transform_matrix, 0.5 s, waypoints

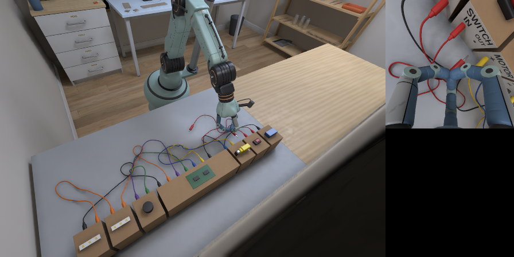R 555 -22 47, 41 8 -91, 33 -94 7, 1, tips 0 -7 133, 8 4 130, -6 7 134. Base. Camera 845 -448 636, -50 38 -78, 54 84 6
matrix: 0.853 0.325 0.408 0.555 0.323 -0.943 0.076 -0.022 0.410 0.067 -0.910 0.047; gripper: 0.001; thumb: 0.000 -0.007 0.133; index: 0.008 0.004 0.130; middle: -0.006 0.007 0.134
base: 0.000 0.000 0.000

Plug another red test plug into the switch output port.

matrix: 0.861 0.335 0.382 0.580 0.329 -0.941 0.084 -0.012 0.387 0.053 -0.920 0.046; gripper: 0.000; thumb: 0.000 -0.001 0.129; index: 0.005 0.003 0.128; middle: 0.001 -0.001 0.127
